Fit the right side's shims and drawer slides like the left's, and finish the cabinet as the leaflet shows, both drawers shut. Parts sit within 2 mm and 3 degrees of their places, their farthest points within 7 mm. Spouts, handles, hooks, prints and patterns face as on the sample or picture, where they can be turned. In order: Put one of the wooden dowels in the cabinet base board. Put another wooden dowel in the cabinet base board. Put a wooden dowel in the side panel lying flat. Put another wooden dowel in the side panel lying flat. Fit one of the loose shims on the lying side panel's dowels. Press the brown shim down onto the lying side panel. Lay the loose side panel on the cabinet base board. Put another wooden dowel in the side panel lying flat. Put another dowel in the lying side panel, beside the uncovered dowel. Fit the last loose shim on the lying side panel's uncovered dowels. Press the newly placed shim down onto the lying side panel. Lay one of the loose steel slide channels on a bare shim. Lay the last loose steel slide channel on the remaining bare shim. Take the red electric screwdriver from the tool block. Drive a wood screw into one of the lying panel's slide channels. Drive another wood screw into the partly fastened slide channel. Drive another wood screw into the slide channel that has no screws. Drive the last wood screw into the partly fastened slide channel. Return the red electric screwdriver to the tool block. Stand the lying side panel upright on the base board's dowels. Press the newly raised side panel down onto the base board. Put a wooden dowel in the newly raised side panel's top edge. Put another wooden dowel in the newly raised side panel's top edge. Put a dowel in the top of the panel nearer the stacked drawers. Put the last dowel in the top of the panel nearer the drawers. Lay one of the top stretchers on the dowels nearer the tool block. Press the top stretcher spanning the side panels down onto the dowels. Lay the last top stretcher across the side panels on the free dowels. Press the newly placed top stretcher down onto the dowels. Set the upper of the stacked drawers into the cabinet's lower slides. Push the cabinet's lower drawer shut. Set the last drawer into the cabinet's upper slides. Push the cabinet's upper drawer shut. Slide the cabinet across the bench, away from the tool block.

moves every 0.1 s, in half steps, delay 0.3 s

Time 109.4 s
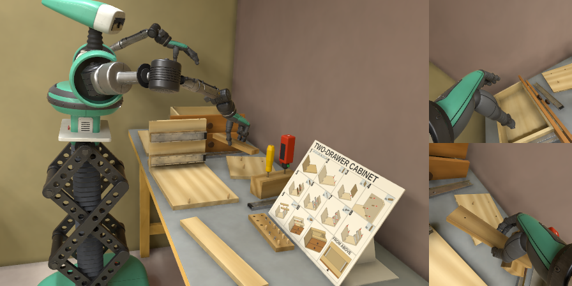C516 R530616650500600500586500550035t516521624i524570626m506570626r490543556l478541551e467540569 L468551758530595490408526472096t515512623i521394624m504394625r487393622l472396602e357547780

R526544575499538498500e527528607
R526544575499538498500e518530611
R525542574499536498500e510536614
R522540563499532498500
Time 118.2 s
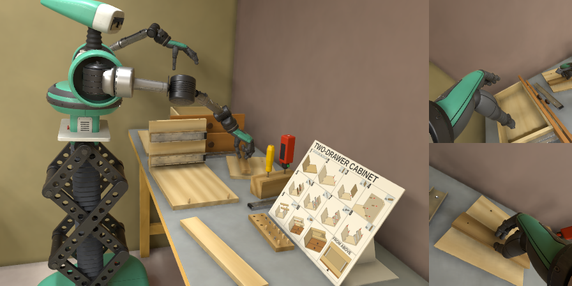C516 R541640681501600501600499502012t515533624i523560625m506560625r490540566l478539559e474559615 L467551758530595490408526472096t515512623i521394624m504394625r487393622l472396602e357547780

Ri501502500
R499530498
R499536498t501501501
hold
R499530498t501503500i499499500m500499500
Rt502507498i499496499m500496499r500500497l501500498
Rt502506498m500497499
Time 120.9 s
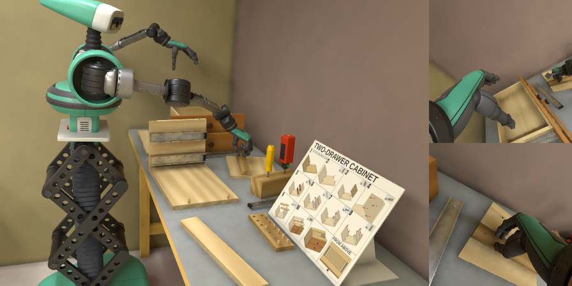C516 R541641694501600501600499503011t514534624i524560625m506560625r490540566l478539560e469564628 L467551757530595490408527472096t515512623i521394624m504394625r487393622l472396602e357547780

R499502498
R500480493
R504476465e519466456
R505482436t499500500e524464435
R503494418i500499499e521472422
R504498415e516480421
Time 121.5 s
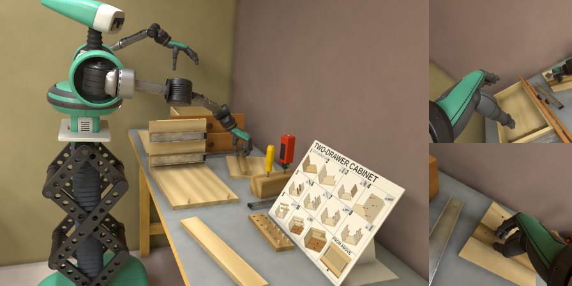C516 R541639692501600500600499503013t516533625i524561626m506561626r490540566l478539560e472561624 L469552758530595490408526472096t515512623i521394624m504394625r487393622l472396602e357547780

R506498418t500501500e510480423
R506500428e506482438
R502510456
R501514484
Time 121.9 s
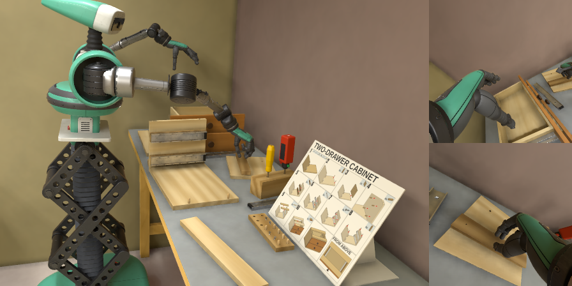C516 R541638677501600500600499502013t515533625i524560625m506561626r490540566l478539560e475555608 L468551758530595490408526472096t515512623i521394624m504394625r487393622l472396602e357547780

R498522501
R500526500
R500526500
R499532498
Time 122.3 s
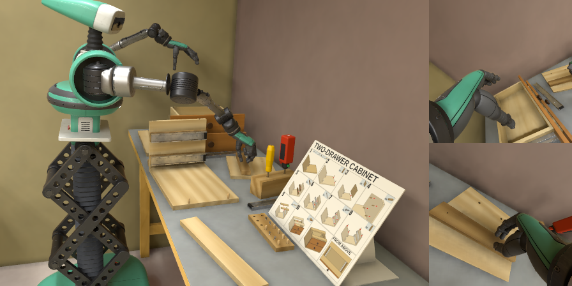C516 R542641669501600500600499502012t515534625i524560625m506561626r490540566l478539560e475556604 L468551758530595490408526472096t515512623i521394624m504394625r487393622l472396602e357547780

R499532498m500500499
hold
Rt501499500
Rt502499500
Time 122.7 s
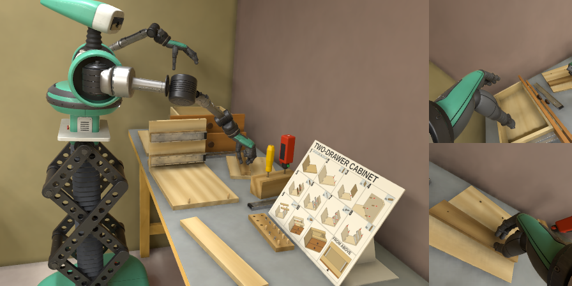C516 R542642669501600501600499502012t514534624i524560625m506561626r490540566l478539560e475557605 L467551758530595490408527472096t515512623i521394624m504394625r487393622l472396602e357547780

hold
Rm500500501
R500524497i500501501
R499502498t503499501
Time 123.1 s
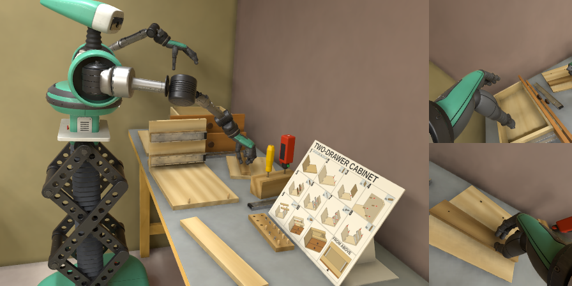C516 R542642669501600501600499502012t514533624i524559625m506560625r490540566l478539560e475557605 L467551758530595490408526472096t515512623i521394624m504394625r487393622l472396602e357547780

R498484507
R498482534i500501500
R495486564t499501500e495504554
R490496580e491512574
R494498582e486516578
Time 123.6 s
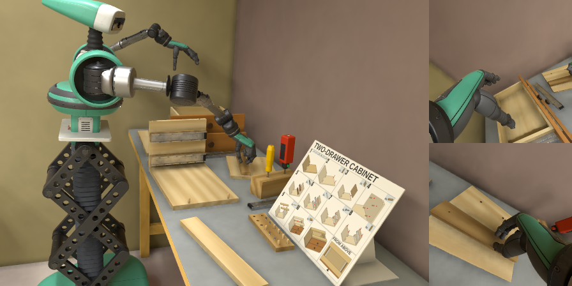C516 R542640672500600500600500502013t516532625i524560626m506561626r490540566l478539560e475556606 L469552758530595490408526472096t515512623i521394624m504394625r487393622l472396602e357547780

R495500581e480520580
R495504571i500499500
R497506542
R498514514
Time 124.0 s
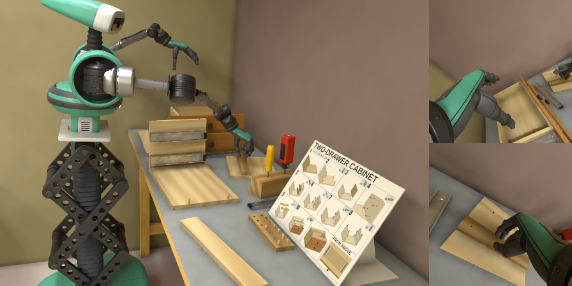C516 R541639690500600500600500503012t515533625i524561626m506561626r490540566l478539560e472560621 L468551758530595490408526472096t515512623i521394624m504394625r487393622l472396602e357547780

R502518499
R500524497
R499526498
R499526498
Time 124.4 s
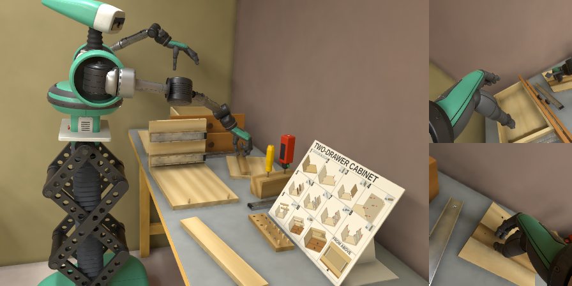C516 R541641694501600500600499502012t515533625i524560625m506560626r490540566l478539560e470563628 L468551758530595490408526472096t515512623i521394624m504394625r487393622l472396602e357547780

R503502500i500501500
hold
L506500501
hold
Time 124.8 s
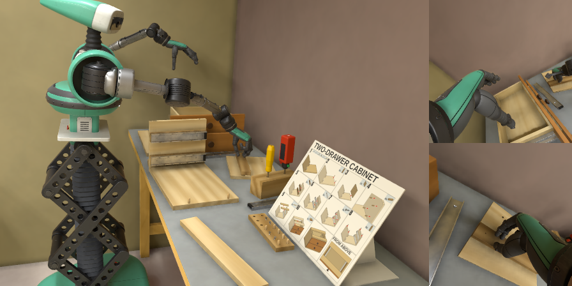C516 R540642694501600500600499503011t515534624i524560626m506560625r490540566l478539560e469564628 L467551758530595490408526472096t515512623i521394624m504394625r487393622l472396602e356547780

hold
hold
hold
R500520497t500499500
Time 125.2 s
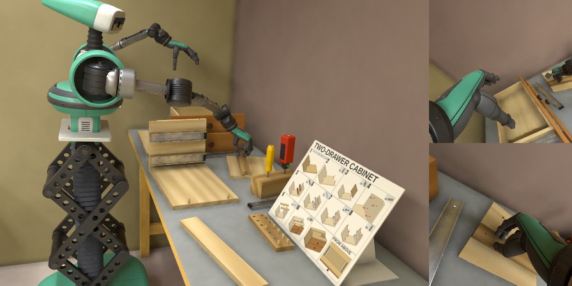C516 R541642694501600500600499503012t515534624i524561625m506560625r490540566l478539560e470564628 L468551758530595490408526472096t515512623i521394624m504394625r487393622l472396602e357547780

R499536496m501500500
R496540495500500500500
hold
Ri500499500m500501500
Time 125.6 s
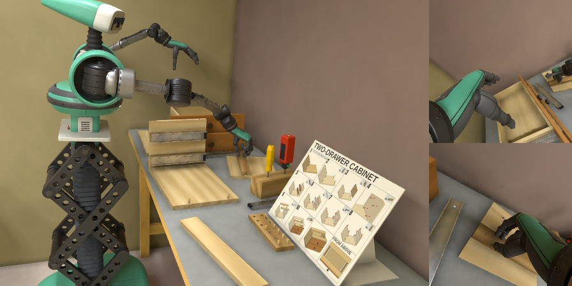C516 R541642694501600501600499503012t515533624i524561625m506560625r490540566l478539560e469564629 L467551758530595490408526472096t515512623i521394624m504394625r487393622l472396602e357547780

hold
Rt500499501
Ri500499500
R498534497
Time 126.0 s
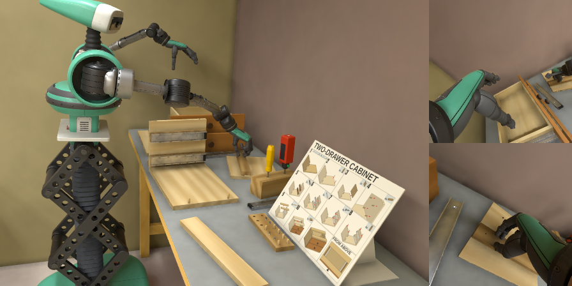C516 R541642694502600502600498502012t515533624i524561625m507560625r490540566l478539560e469565628 L467551757530595490408527472096t515512623i521394624m504394625r487393622l472396602e357547780

R500512497
R501490494i500498500
R504486469t500498501
R505486439e523468438
R503492418t500501500i500501500e523468423
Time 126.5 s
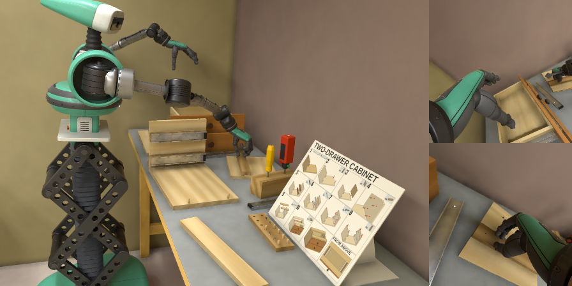C516 R541641694501600501600499502012t515534624i524560626m507561625r490540566l478539560e470564627 L468552758530595490408526472096t515512623i521394624m504394625r487393622l472396602e357547780

R503494413e519472421
R505500416e513480423
R507502425e507484432
R505506454
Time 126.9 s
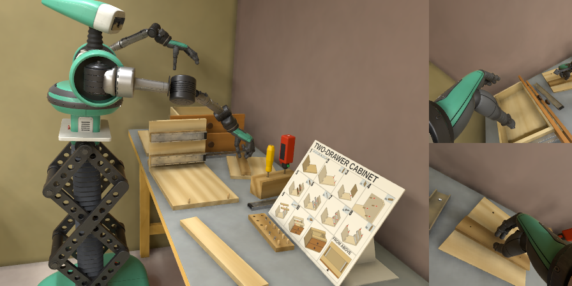C516 R542640677501600501600499502012t515533625i524560626m507561625r490540566l478539560e474558613 L468551758530595490408526472096t515512623i521394624m504394625r487393622l472396602e357547780

R501512482
R497520500
R498524501
R499528498
